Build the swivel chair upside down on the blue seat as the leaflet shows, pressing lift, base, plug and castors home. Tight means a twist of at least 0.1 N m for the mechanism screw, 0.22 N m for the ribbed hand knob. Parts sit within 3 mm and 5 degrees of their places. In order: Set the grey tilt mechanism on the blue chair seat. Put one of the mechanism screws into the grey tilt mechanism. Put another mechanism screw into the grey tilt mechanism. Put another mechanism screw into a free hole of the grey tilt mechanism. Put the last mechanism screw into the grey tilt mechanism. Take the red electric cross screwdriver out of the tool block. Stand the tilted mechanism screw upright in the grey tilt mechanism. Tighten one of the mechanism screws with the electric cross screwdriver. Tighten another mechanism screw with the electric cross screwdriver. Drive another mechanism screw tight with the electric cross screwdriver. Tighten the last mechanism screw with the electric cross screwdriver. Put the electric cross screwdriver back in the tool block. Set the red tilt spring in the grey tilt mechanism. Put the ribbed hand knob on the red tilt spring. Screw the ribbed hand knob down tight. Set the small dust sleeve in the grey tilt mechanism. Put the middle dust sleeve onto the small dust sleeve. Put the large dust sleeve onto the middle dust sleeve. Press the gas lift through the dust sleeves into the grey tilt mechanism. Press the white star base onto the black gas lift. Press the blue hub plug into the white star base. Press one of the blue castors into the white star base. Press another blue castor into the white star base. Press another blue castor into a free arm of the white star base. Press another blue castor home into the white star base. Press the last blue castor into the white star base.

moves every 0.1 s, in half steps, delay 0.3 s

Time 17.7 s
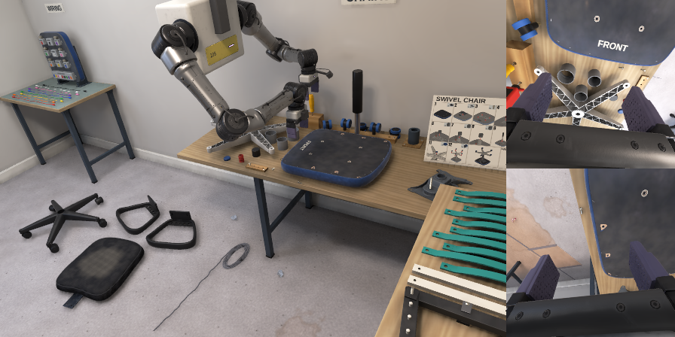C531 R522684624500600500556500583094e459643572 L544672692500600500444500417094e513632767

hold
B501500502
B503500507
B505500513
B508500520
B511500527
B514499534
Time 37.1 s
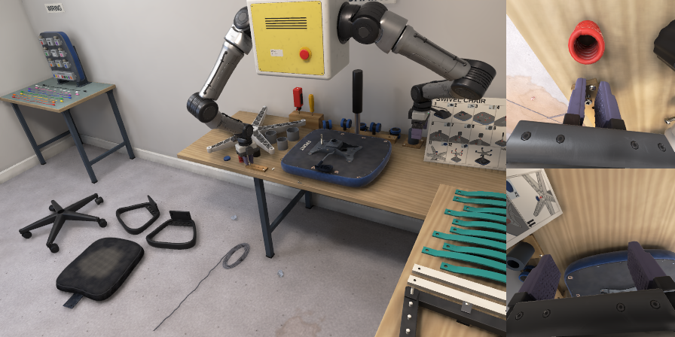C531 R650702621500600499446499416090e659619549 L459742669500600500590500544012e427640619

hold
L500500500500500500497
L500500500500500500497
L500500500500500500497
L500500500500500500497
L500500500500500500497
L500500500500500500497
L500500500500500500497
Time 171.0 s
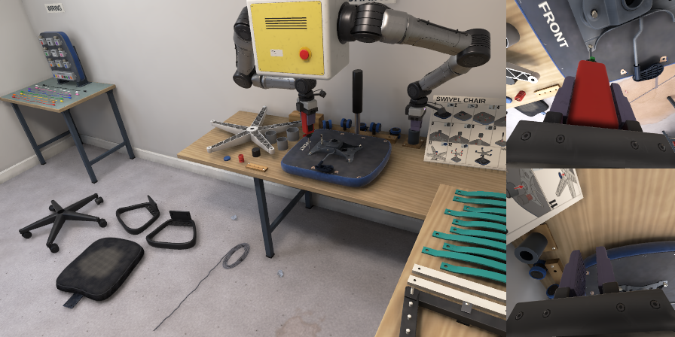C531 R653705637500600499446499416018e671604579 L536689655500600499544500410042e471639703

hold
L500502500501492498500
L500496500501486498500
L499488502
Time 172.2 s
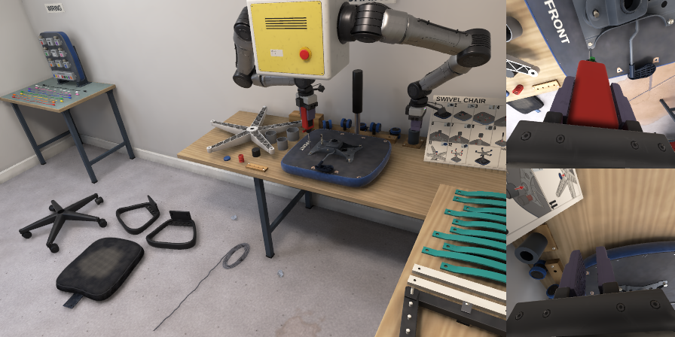C531 R653705637500600499446499416018e671604579 L536681655500600500549500413042e471639704

hold
hold
L500510500500502500500
L500524500500504500500
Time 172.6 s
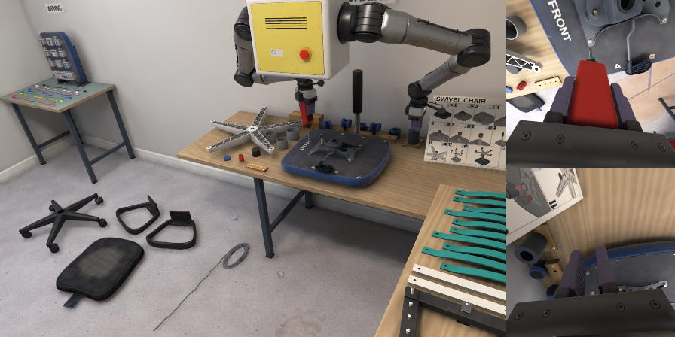C531 R653705637500600499446499416018e671604579 L536676655500600500549500413042e471638705

L500536500500506500500
L499542502500506500500
L499536502500506500500e501500498
L500524500
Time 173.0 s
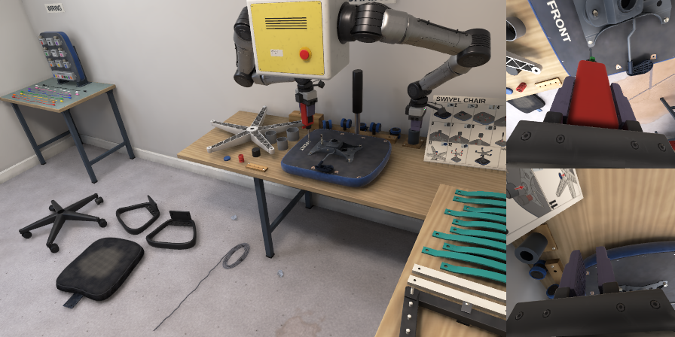C531 R653705637500600499446499416018e671604579 L536681655500600500547500412042e471639704

L502510501
hold
hold
hold
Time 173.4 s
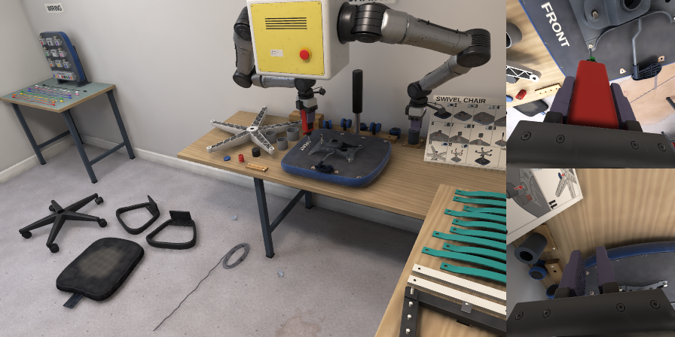C531 R653705637500600499446499416018e671604579 L536687655500600500544500410042e470639704

L499502502502502501500
L499506502
L502508501
L500508500
L500508500
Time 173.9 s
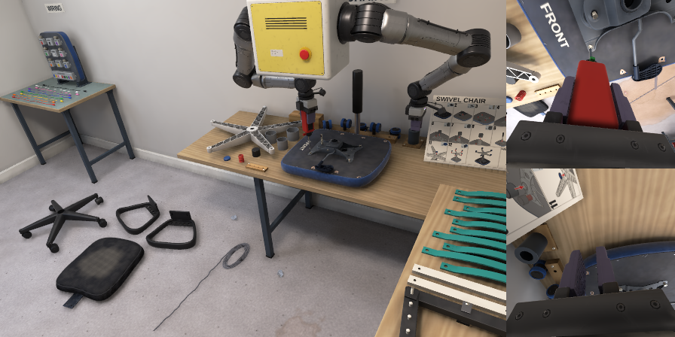C531 R653705637500600499446499416018e671604579 L536688655500600501543500410042e470639704

L499506502
L499508502
hold
L500508500
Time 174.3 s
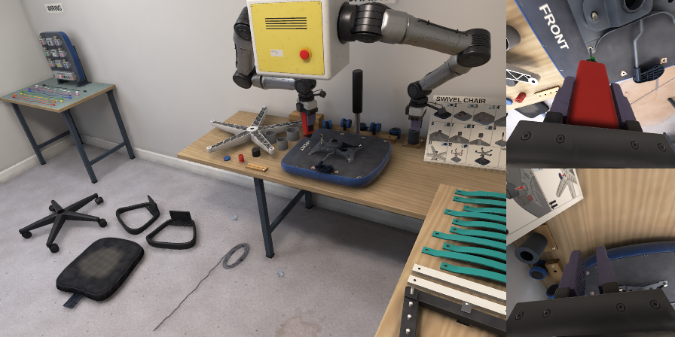C531 R653705637500600499446499416018e671604579 L536689655500600500543500410042e470639703

hold
hold
hold
hold
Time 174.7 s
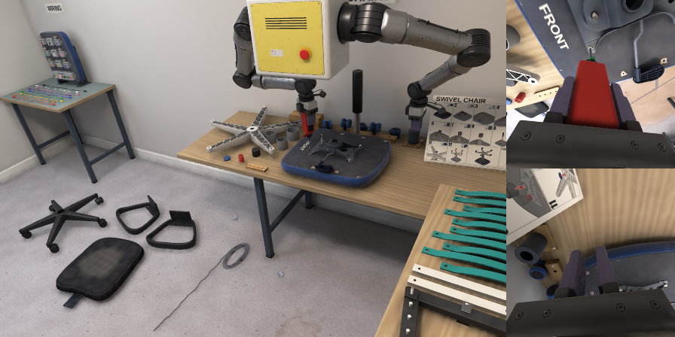C531 R653705637500600499446499416018e671604580 L537690655500600500544500410042e470640703

hold
hold
hold
hold
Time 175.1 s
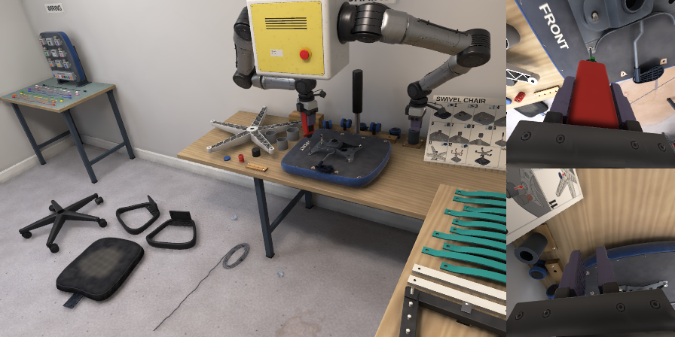C531 R653705637500600499446499416018e671604579 L537690655500600500545500411042e470640703

hold
hold
hold
hold
L497508501
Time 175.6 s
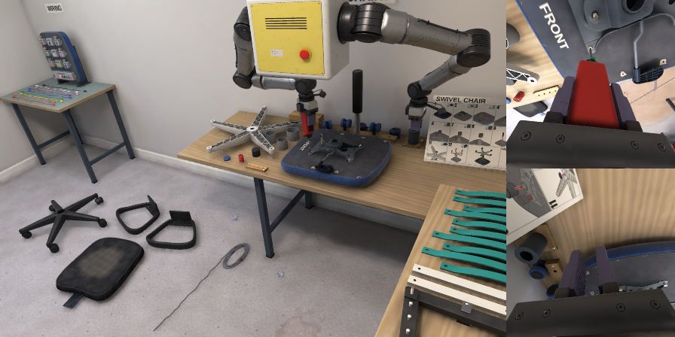C531 R653705637500600499446499416018e671604579 L537690655500600500545500411042e470640703

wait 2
L497502501
L498498499501500503500
L498496499501496503500
L497494501499492502500
L497488501499492502500
L497480501
L502474501
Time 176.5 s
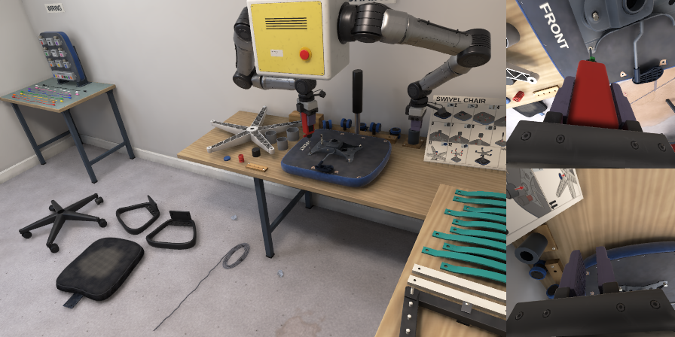C531 R653705637500600499446499416018e671604579 L536690655500600500548500412042e469640703

L504468506500502500500
L516460530499504502500
L530454559501506503500e523466539
L544464578501506503500e525460545
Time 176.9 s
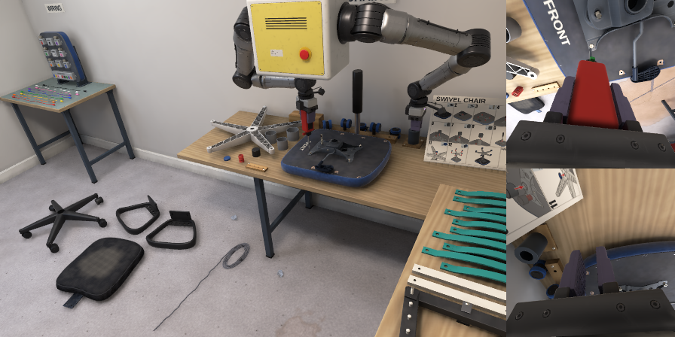C531 R653705637500600499446499416018e671604579 L536684656499600500548500413042e470639704

L551480583500504500500e522466537
L555500578501504498500e522474526
L553518571501504498500e524484516
L542532551501504498500e519496506
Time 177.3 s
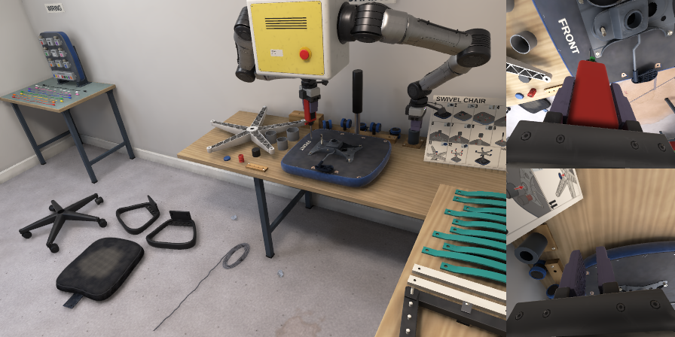C531 R653705637500600499446499416018e671604579 L544677669498600500545501411042e475632712

L527538530e512504498
L511530511e506506496
L504520501
hold
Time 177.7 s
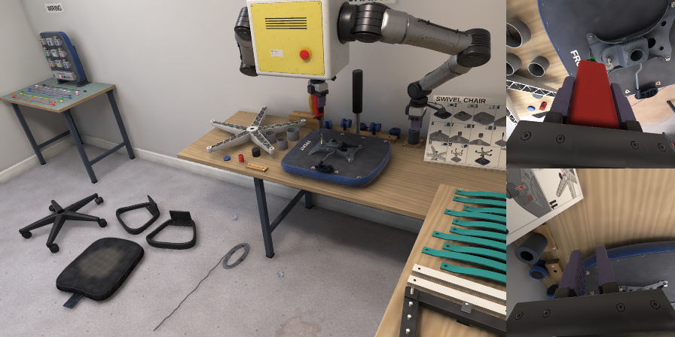C531 R653705637500600499446499416018e671604579 L554682682499600500543501410042e479630714

hold
hold
L501500498498500499500
L503504497
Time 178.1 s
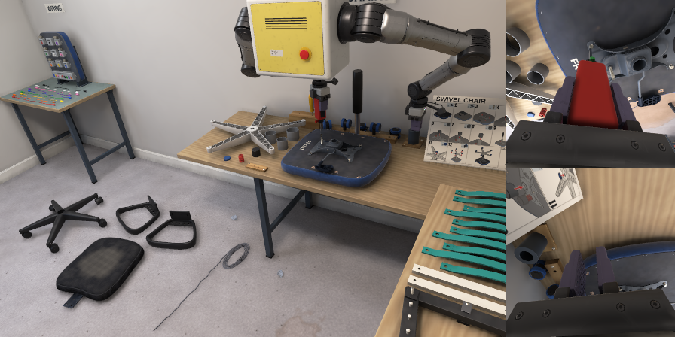C531 R653705637500600499446499416018e671604579 L555686683499600501543501410042e480631713

L503508499
L503508499
L500510500501498498500
L500512500
